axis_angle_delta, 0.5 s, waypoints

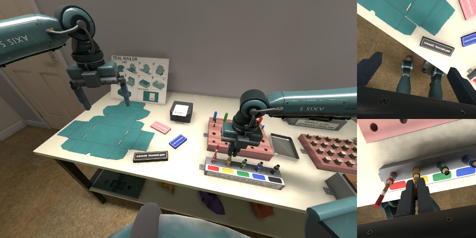R 363 -262 114, 0 0 -100, -39 -92 0, 6. L 506 139 281, 0 0 -100, 0 -100 0, 110. Base. Camera 113 -16 513, 76 -14 -64, -19 -98 0

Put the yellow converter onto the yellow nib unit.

right position: 0.0 -0.1 -1.0; rotation: -0.45 -0.46 -0.77 0.5; gripper: 0.0
left position: 0.0 0.0 0.0
base: 0.0 0.0 0.0
